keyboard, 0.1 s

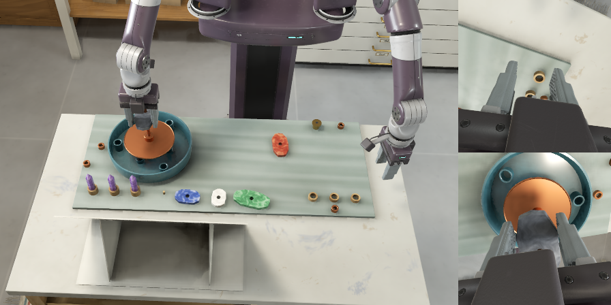R -214 1041 920, -1 100 0, -100 -1 4, 54. L 439 1110 823, 0 100 0, 14 0 -99, 44. Base. Camera 1972, 1 79 62, 100 -2 0

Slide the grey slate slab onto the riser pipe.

R> d1 f17 x10
